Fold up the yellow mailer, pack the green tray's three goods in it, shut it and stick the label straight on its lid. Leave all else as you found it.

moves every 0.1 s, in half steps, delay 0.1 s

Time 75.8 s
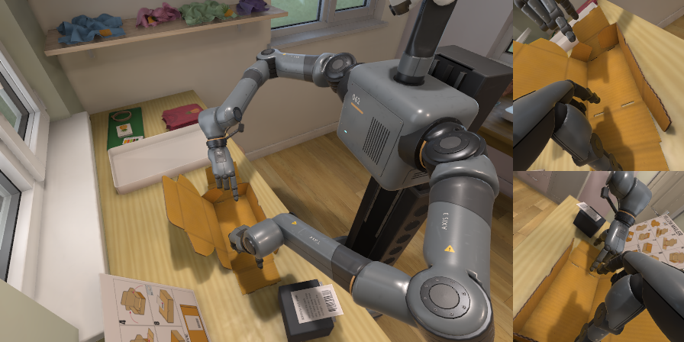C543 R472661400501600500523500403071t517487622i529605624m506544575r487540566e508598498 L490683351505600495562493422069t517512622i529395624m506456575r487460567e564598281

R504586488 L487488411490480491500
R501590491 L467492412490480489500e497474499
R501588491 L462496424490482489500
R502578495e500532481 L475496460494490494500
R501562497
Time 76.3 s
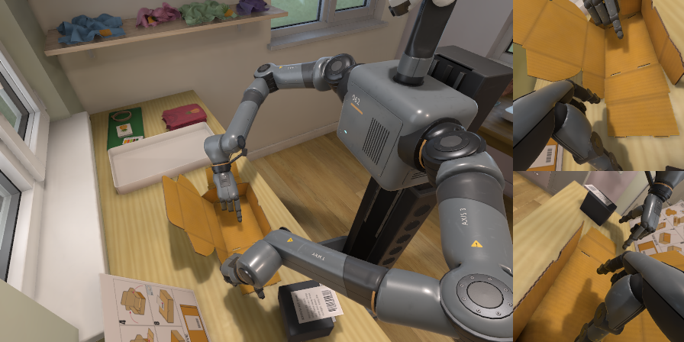C543 R474684396501600500523500403071t517487622i529605624m506544575r487540566e507610492 L486680328516598488574480435070t517513622i529396624m506456575r487460567e568591279

R502548499
R502534499
R501520502
L497504499
Rt501502501i500501500
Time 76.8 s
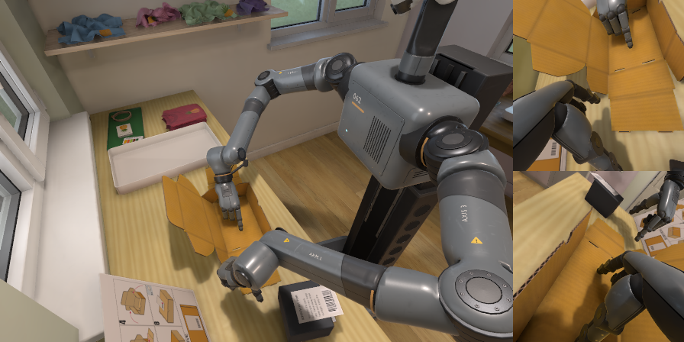C543 R474693396501600499523499403072t517486621i529605624m506544575r487540566e507614489 L486680326516598487574479436070t517513622i529396624m506456575r487460567e567590279

hold
hold
Rt500503501
L495502498
hold
Rt500504501
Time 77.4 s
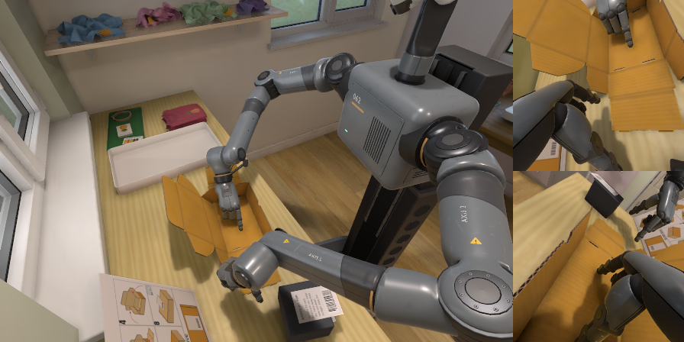C543 R474693396501600499523499403072t517486621i529605624m506544575r487540566e507614490 L486680326516598487574479436070t517513622i529396624m506456575r487460567e567591279

L496502499
hold
hold
Rt501505502
hold
Rt501506502
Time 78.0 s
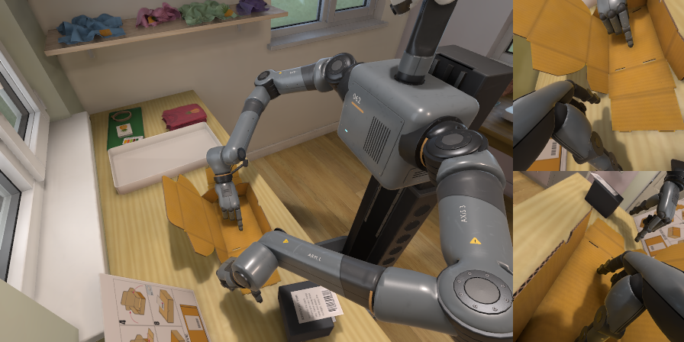C543 R474693396501600499523499403072t517486621i529605624m506544575r487540566e507614490 L485680326516598487574479436070t517513622i529396624m506456575r487460567e567591279

hold
L484510497
L451530494499498498500
Ri500501500 L436540504
Rt500506502 L453532529
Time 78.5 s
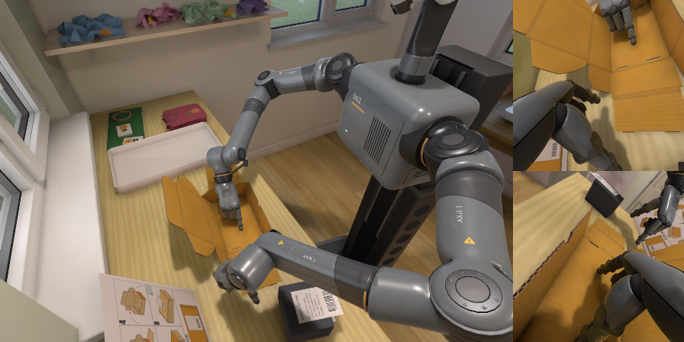C543 R474693396500600499523499403072t517486622i529605624m506544575r487540566e507614489 L481682326517598487575479437070t517513622i529396624m506456575r487460567e563593281

R501520502 L489518546
Rt500507502i500501500 L528510543
L553506534
L559502534
L549498542
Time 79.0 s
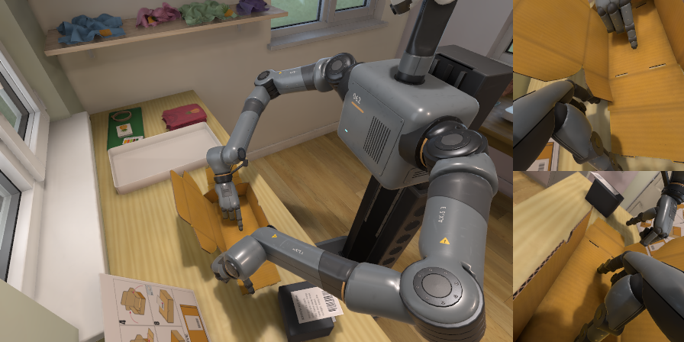C543 R474693396500600500523500403071t517487622i529606623m506544575r487540566e507614489 L482687335517598487575478437070t517513622i529396624m506456575r487460567e560597283

L534496554i500498499
Ri500501500 L516496562
L494496566i500497499e468510518
Ri500499500 L474496558
Ri500499500 L458494543i500495498
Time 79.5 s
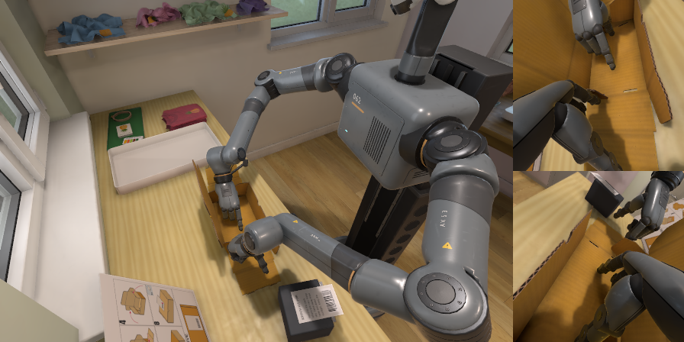C543 R474693396501600500523499403072t517487622i529606623m506544575r487540566e507614490 L490685349517598487575479437069t517513622i529398625m506456575r487460567e560599283

L451496530i500496499
L450504520
Rt501507501i500498501 L465508515
L494504506i500496499
Rt501506501 L527496497
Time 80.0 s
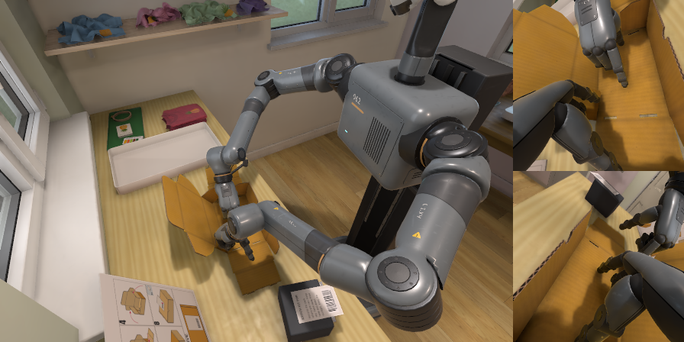C543 R474693396501600500523500403072t517487622i529607623m506544575r487540566e507614490 L480685357517598487575478437071t517513622i529394624m506456575r487460567e550602290

Rt500505501i500497501 L553488483i500499500
L570484469
Ri500496501 L576484456i500501500
L579484448499500496500i500502501
Ri499495502 L581484448495500491500e565456468
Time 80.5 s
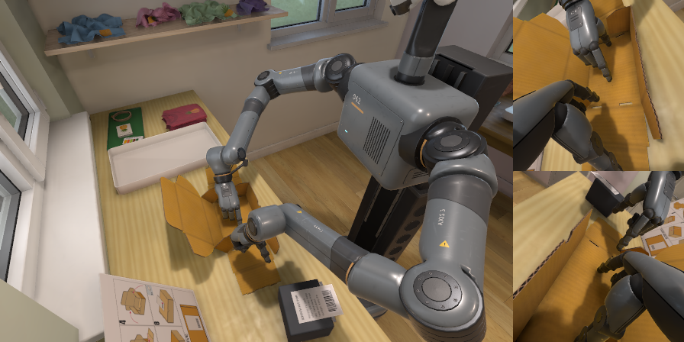C543 R473693396501600500523500403072t517487621i529607623m506544575r487540566e507614490 L494681353516598487575479437072t517513622i529393623m506456575r487460567e562598282

L584486449492502488500e562454476
L583490453492502488500e565460479
Ri499495501 L582504467492500490500e559474486
L577528496e540500492
L558538526
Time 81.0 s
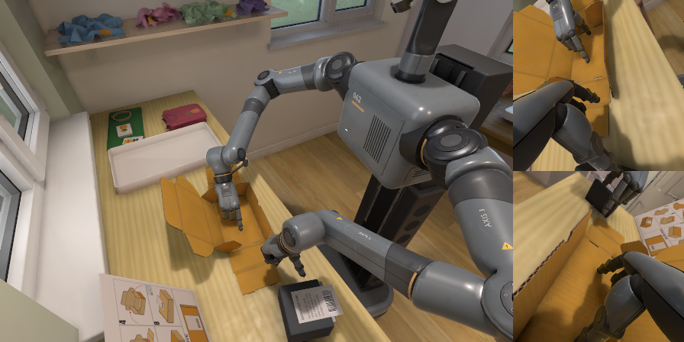C543 R474693396500600500523500403072t517487621i529606623m506544575r487540566e507614489 L517678340523595481573470438071t517513622i529394624m506456575r487460567e580588275

Ri499493502 L519534546
Ri499492503 L480522545
Ri499490503 L450514520
Ri499488503 L433508496504500499500
Ri499488503 L428506489508500499500
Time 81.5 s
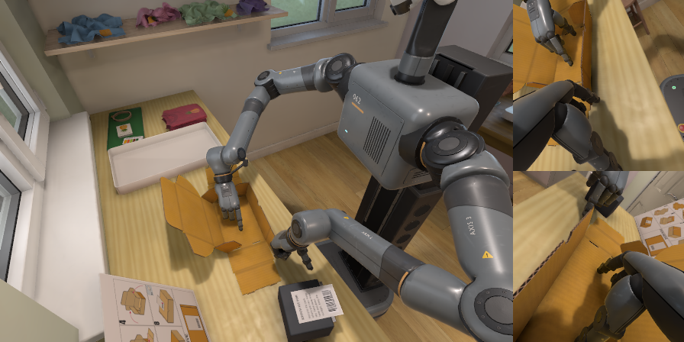C543 R474693396501600500523500403072t517487621i529606623m506544575r487540566e507614489 L522685349524595480572469439071t517513622i529394624m506456575r487460567e575595277

Ri499487503 L430508495516500498500
Ri499486503 L435514508532498495500
Ri499485503 L443520525542496493500
L459524540547494494500
L474522552540494494500
